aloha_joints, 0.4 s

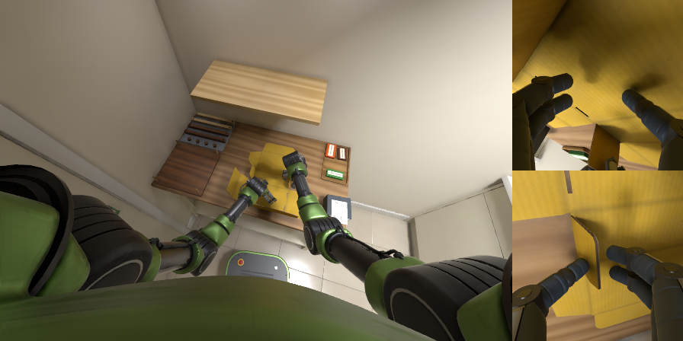R joints -16 17 62 -27 -83 -61, 574 -109 62, 18 23 -96, 9 97 24, 19, tips 0 -17 146, 12 17 147, -12 19 146. L joints -26 2 74 -16 -48 -102, 471 -15 29, 0 -47 -88, 81 51 -28, 50, tips 0 34 145, 12 -33 146, -12 -33 146. Torso joints 843. Base. Head 8 61. Camera 92 9 982, 48 7 -87, 14 -99 0
[-0.461, 0.036, 1.298, -0.274, -0.839, -1.787, 0.39, 0.000, 0.034, 0.145, 0.012, -0.033, 0.146, -0.012, -0.033, 0.146, -0.274, 0.304, 1.091, -0.474, -1.456, -1.062, 0.15, 0.000, -0.017, 0.146, 0.012, 0.017, 0.147, -0.012, 0.019, 0.146, 0.843, 0.000, 0.000, 0.000, 0.137, 1.065]

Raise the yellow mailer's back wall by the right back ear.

[-0.449, 0.058, 1.231, -0.234, -0.823, -1.815, 0.56, 0.000, 0.055, 0.147, 0.012, -0.032, 0.146, -0.012, -0.033, 0.147, -0.264, 0.321, 1.059, -0.500, -1.467, -1.070, 0.04, 0.000, -0.010, 0.146, 0.012, 0.010, 0.147, -0.012, 0.013, 0.146, 0.842, 0.000, 0.000, 0.000, 0.137, 1.065]
